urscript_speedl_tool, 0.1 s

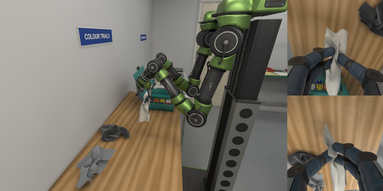R 45 382 1053, -4 98 -17, 98 0 -21, 0, tips 0 -9 145, 12 4 147, -12 3 147. L 3 382 848, 4 99 16, -98 1 21, 0, tips 0 11 145, 12 -8 146, -12 -5 147. Base. Camera 1494, 0 38 92, 100 0 0

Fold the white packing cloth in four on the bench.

speedl(in_tool([0.000, 0.000, 0.000, 0.00, 0.00, 0.00]), a=5) # right
rq_move(255) # right
set_thumb([0.000, 0.000, 0.000]) # right
set_index([0.000, 0.000, 0.000]) # right
set_middle([0.000, 0.000, 0.000]) # right
speedl(in_tool([0.000, 0.000, 0.000, 0.00, 0.00, 0.00]), a=5) # left
rq_move(255) # left
set_thumb([0.000, 0.000, 0.000]) # left
set_index([0.000, 0.000, 0.000]) # left
set_middle([0.000, 0.000, 0.000]) # left
set_base([0.000, 0.000, 0.00])
